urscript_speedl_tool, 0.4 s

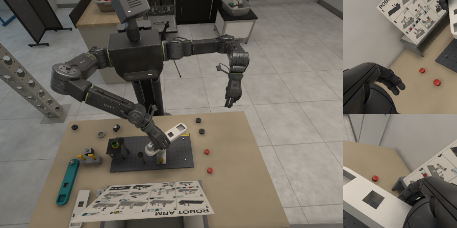R -57 688 342, 15 98 15, 69 0 -73, 46, tips 13 9 105, 17 68 105, 3 68 105, -10 67 102, -23 67 92. L 260 606 510, 0 100 1, 12 -1 99, 40, tips 13 -13 105, 20 -66 105, 5 -66 105, -9 -33 56, -18 -33 50. Base. Camera 899, -2 81 59, 100 3 0

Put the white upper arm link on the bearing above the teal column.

speedl(in_tool([-0.001, -0.001, -0.001, 0.00, 0.00, 0.00]), a=5) # right
rq_move(153) # right
set_thumb([-0.003, -0.033, 0.010]) # right
set_index([0.000, 0.014, 0.001]) # right
set_middle([0.002, 0.010, 0.005]) # right
set_ring([-0.001, 0.005, 0.001]) # right
set_little([0.000, 0.000, 0.000]) # right
speedl(in_tool([0.002, 0.000, -0.001, 0.00, 0.00, 0.00]), a=5) # left
rq_move(126) # left
set_thumb([0.000, 0.000, 0.000]) # left
set_index([0.000, 0.000, 0.000]) # left
set_middle([0.000, 0.000, 0.000]) # left
set_ring([0.000, 0.000, 0.000]) # left
set_little([0.000, 0.000, 0.000]) # left
set_base([-0.048, -0.039, -0.194])
